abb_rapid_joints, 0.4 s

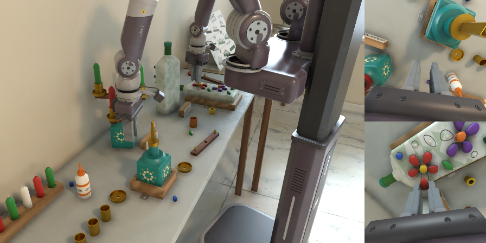R joints -12 45 25 95 1 15 -76, 433 -111 112, 1 1 -100, -100 7 -1, 17. L joints 51 24 47 91 2 17 -28, 277 457 145, 1 0 -100, -41 91 0, 22. Torso joints 808. Base. Camera -341 1035 659, 52 -70 -49, -80 -60 2
T_ROB_R: MoveAbsJ [-11.5,44.6,24.9,94.8,1.0,15.2,-75.6], vmax, fine, tool0;
T_ROB_R: g_MoveTo 17.2;
T_ROB_L: MoveAbsJ [51.4,23.7,47.1,91.2,1.5,17.5,-28.4], vmax, fine, tool0;
T_ROB_L: g_MoveTo 22.2;
Set_torso [807.5];
Set_base [0.0,0.0,0.0];

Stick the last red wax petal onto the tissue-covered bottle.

T_ROB_R: MoveAbsJ [-11.5,44.6,24.9,94.8,0.9,15.2,-75.6], vmax, fine, tool0;
T_ROB_R: g_MoveTo 11.4;
T_ROB_L: MoveAbsJ [52.3,41.8,35.5,69.9,-0.2,32.4,-41.8], vmax, fine, tool0;
